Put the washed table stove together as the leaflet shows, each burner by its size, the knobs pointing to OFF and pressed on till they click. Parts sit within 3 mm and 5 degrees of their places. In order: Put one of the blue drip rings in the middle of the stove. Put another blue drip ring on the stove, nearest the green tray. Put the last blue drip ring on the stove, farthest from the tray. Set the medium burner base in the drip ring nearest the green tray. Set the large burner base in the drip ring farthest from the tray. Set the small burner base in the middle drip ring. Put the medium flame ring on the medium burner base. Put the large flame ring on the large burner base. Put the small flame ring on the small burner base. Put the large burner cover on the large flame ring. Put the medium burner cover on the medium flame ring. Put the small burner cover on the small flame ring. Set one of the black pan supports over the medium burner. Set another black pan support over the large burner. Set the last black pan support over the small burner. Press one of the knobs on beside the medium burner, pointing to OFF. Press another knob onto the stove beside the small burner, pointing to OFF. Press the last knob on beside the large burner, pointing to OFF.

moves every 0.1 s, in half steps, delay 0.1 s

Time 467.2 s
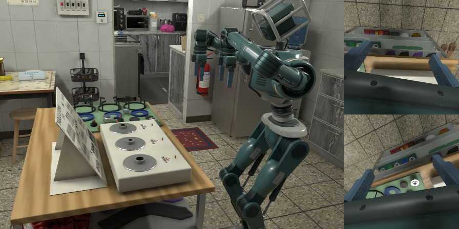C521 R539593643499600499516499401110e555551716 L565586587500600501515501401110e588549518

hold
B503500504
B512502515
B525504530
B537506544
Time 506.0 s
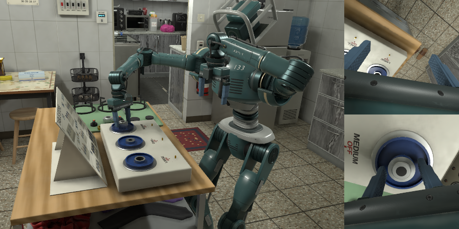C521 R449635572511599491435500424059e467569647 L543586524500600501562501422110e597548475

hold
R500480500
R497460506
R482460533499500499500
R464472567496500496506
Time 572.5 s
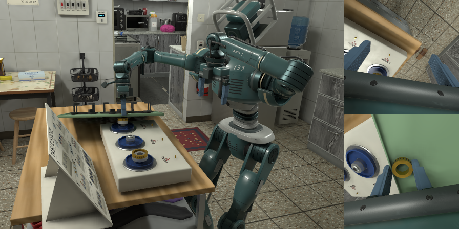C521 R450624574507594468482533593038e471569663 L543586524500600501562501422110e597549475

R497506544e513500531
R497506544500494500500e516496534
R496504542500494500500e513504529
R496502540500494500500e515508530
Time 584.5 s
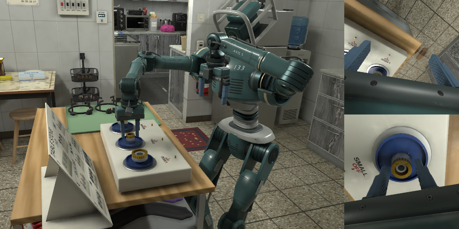C521 R463632533501600500406501466048e472568607 L543586523500600501562501422110e597549475

hold
hold
R499482501499502501500
R498464507497502500504
R491454531492500497500
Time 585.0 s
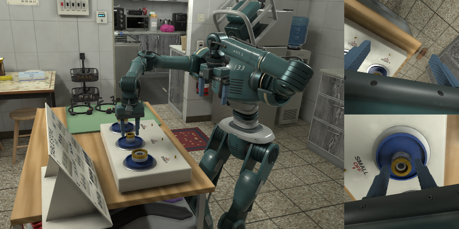C521 R463629534500600500406500466048e472567608 L543586523500600501562501422110e597549475

R480454555487500495510
R471462580483500494500
R466472595482500492504
R465480602482500492500
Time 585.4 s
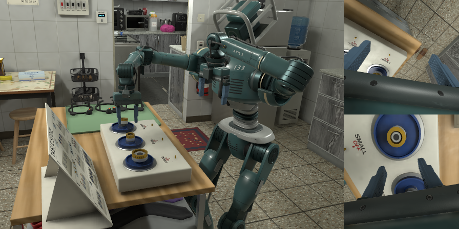C521 R458621547504599489406500466063e468564624 L543586523500600501562501422110e597549475

R465486600483500494500
R471498586485500495500
R477508569487500495500
R483514546492500497500
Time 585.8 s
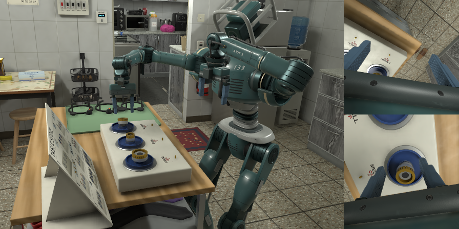C521 R451618565507597478406499466063e468567650 L543586524500600501562501422110e597549475

R491516528496500498500
R495520513499500499500
R498520504499502499500
R499514501
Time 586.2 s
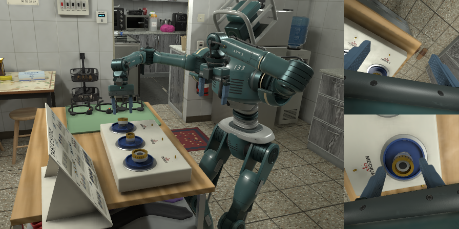C521 R449622573509596473406499466063e470569658 L543586523500600501562501422110e597549475

hold
hold
hold
R501514499498498504497
R501530499498498507500e501504504
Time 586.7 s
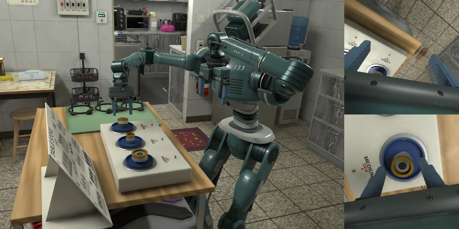C521 R449623573509596473406499467063e470570659 L543586523500600501562501422110e597549475

R501536501498498504500e501504504
R500532500
R500530500499500501500
R500526500
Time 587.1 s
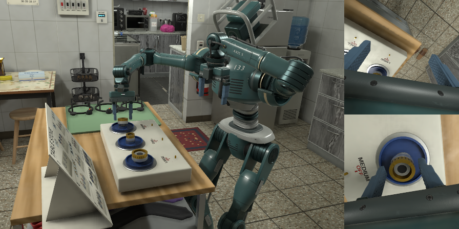C521 R449630573506596472406496466060e470571659 L543586524500600501562501422110e597549475

R501516501
hold
hold
R500498500500500500477
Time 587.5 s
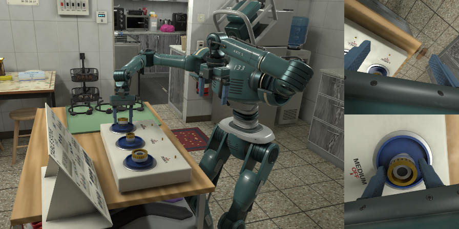C521 R449634573505596471406495466060e470573660 L543586524500600501562501422110e597549475

hold
hold
hold
hold
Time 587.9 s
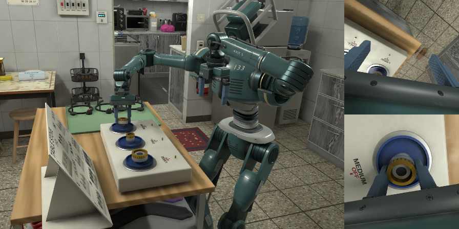C521 R449633573505596471406495466047e470572660 L543586523500600501562501422110e597549475

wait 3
R500502500503500500500
R500502500508500500500
R500502500513500502500
R501502499514500503500
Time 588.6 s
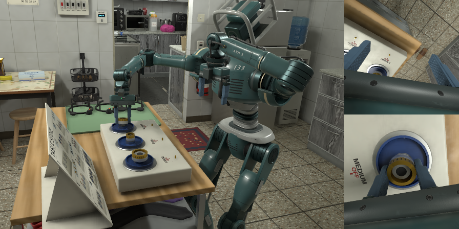C521 R449633573505596473406495466046e470572658 L543586524500600501562501422110e597549475

R501502499514500503500
R501502499513500502500
R500502500513500502500
R500502500513500502500
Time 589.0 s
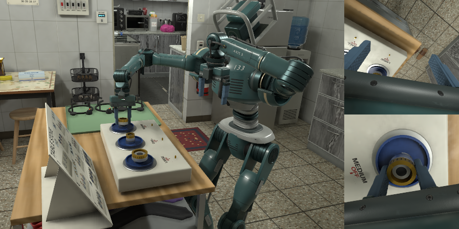C521 R449634572503599484406497466046e468571653 L543586523500600501562501422110e597549475

R500500497513500502500
R500500497513500502500
R500500497513500502500
R500502500511500503500
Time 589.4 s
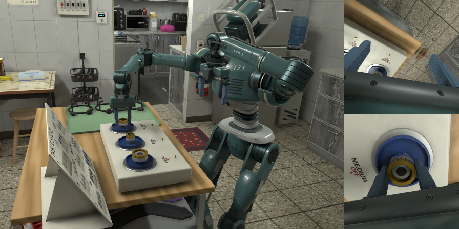C521 R449635572502600494406499466046e467570648 L543586524500600501562501422110e597549475

R500502500508498503500
hold
R500502500
hold
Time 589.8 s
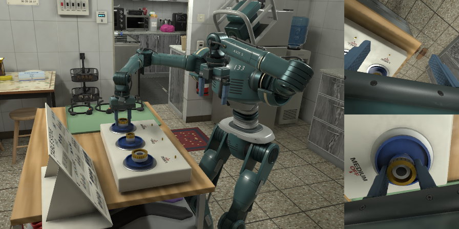C521 R449635572500600500406500465046e467569644 L543586523500600501562501422110e597549475

hold
R500504500
hold
hold
R500500500
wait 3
R500500500500500500513
hold
hold
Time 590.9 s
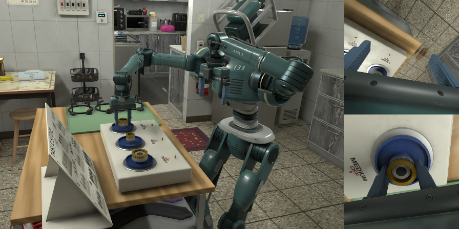C521 R449635572500600500406500465050e467569645 L543586524500600501562501422110e597549475

hold
hold
hold
R500482500
R500466500
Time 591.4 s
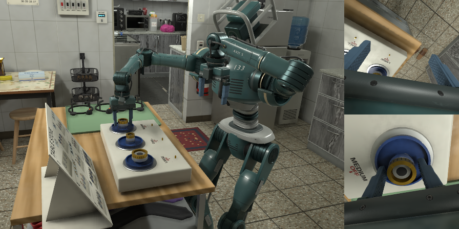C521 R449635572500600500406500465059e467569645 L543586524500600501562501422110e597549475

R500464500500504500500
R500472506499508499500
R497476520499512499500
R495480535496516498500
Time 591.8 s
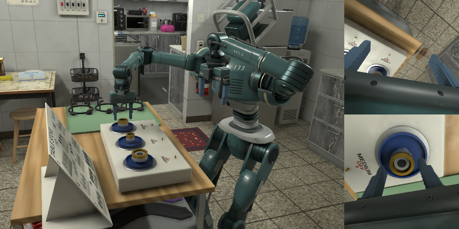C521 R449627573501600499405500469059e467567646 L543586523500600501562501422110e597549475

R491486558493526498500
R487492582490536498503
R483500604489544500500
R483508616489548500503
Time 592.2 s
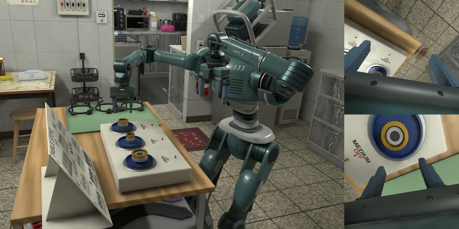C521 R447625587501600493401500490062e470567659 L543586523500600501562501422110e597549475

R481512620487552501500
R480514618487552501500
R478512620489550503500
R477512621489550505505
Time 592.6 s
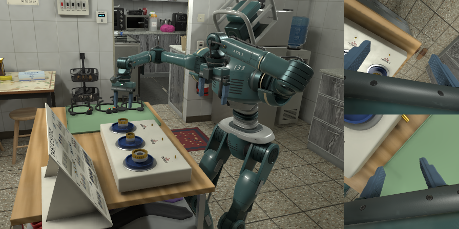C521 R442627613495599484404500528065e483572684 L543586524500600501562501422110e597549475

R477514621489552505500
R478514623490552507500e585520563
R477514624490552510500e583524553
R477516621490550510500e575522542
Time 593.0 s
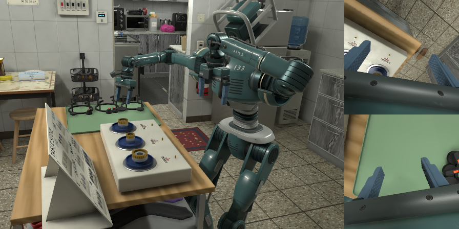C521 R437630640483596479422500562070e501576700 L543586524500600501562501422110e597549475

R476522622493550510500e571516534
R477528618494550511500e559514524
R480534601495546510500e546512517
R484540579495538510500
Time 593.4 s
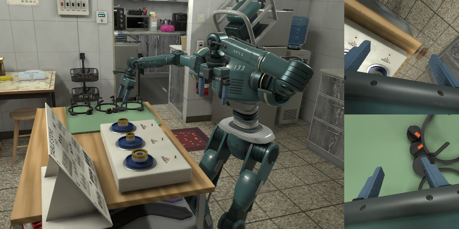C521 R432635666469593482450500587070e516581708 L543586524500600501562501422110e597549475

R490542548498526507500
R497536523498516504500
R498522507
hold
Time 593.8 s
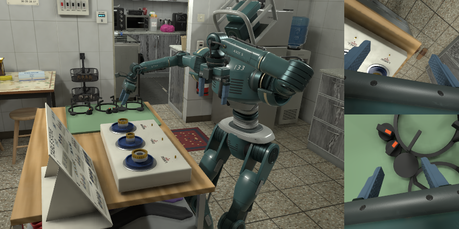C521 R430644675462591486467500594070e521581709 L543586523500600501562501422110e597549475

hold
hold
R497512500
R496524501
R496532501
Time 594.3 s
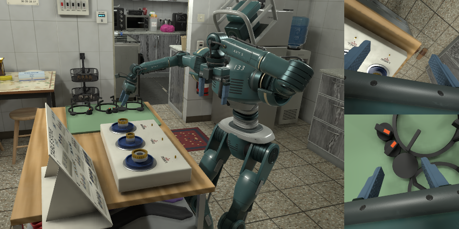C521 R430645675462591486466500594070e520581709 L543586523500600501562501422110e597549475

R496534501
R496530501e492504497
R497522500e494508497
R500512500
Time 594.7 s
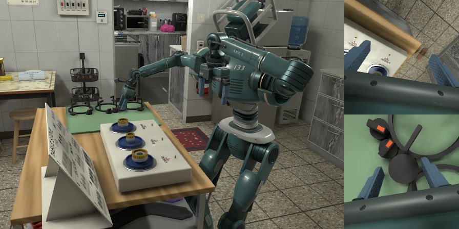C521 R429652675462591486466500594070e518581709 L543586523500600501562501422110e597549475

hold
hold
R500500500501500501478
hold
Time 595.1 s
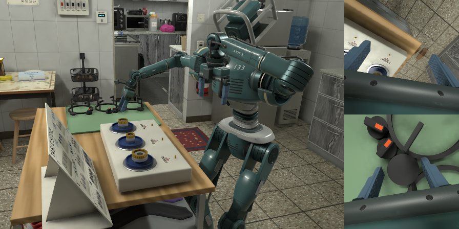C521 R429653675462591486466500594070e518582708 L543586524500600501562501422110e597549475

hold
hold
hold
hold
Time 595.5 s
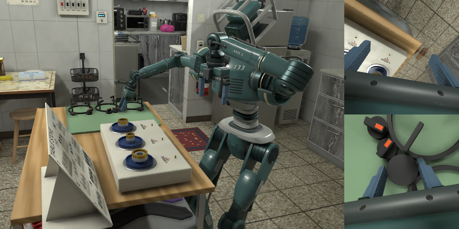C521 R429653675461591487466499594057e518582709 L543586524500600501562501422110e597549475

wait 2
R503480494
R506462483499498499500
R515454455500494500500
R527456427500492500500
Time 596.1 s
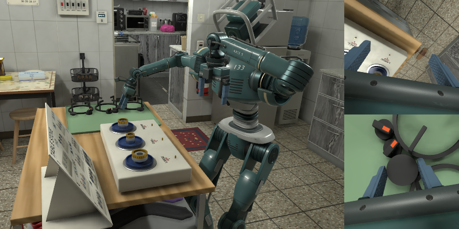C521 R430648673462591486465500594057e519582709 L543586524500600501562501422110e597549475

R537462402500492500500e492500497
R541468389500490500500e479500492
R544474384500490500500e465494486
R546478382499490499500e455490482
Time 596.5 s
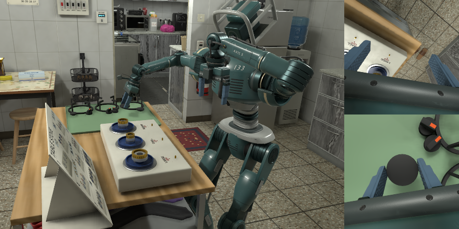C521 R438640651462591484459499591057e517581708 L543586524500600501562501422110e597549475

R544478381499490499500e445490477
R544478381500490500500e434492466
R544480384500490500500
R546478382500490500500
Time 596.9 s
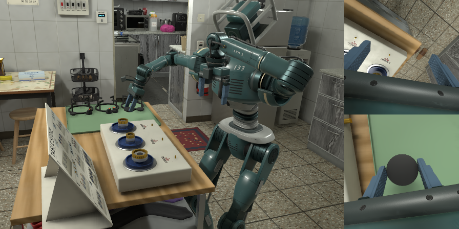C521 R448636625464591481453499588057e505579703 L543586524500600501562501422110e597549475

R546480382499490499500
R541478381499490499500
R541478381500490500500
R540478379500490500500
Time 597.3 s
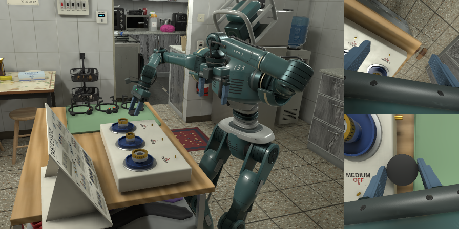C521 R457631600466591479446500584057e487574689 L543586524500600501562501422110e597549475

R537480379500490500500e431468386
R534480379500490500500e442466375
R533478378499490501500e457470373
R532480376497490500500e469478378
